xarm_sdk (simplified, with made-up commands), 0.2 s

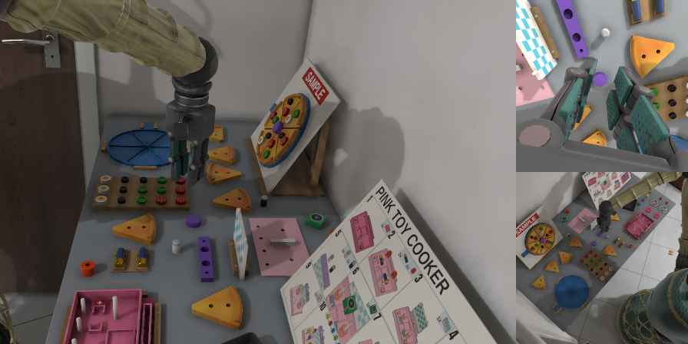R 617 -319 177, 0 1 -100, -60 80 1, 24. Camera 280 -1102 683, 47 73 -50, 87 -48 11
arm.set_servo_cartesian([617.2, -318.6, 176.9, 179.5, 0.2, -143.2])
arm.set_gripper_position(185)

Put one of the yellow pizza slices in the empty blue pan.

arm.set_servo_cartesian([614.5, -368.6, 155.5, 180.0, -0.2, -135.7])
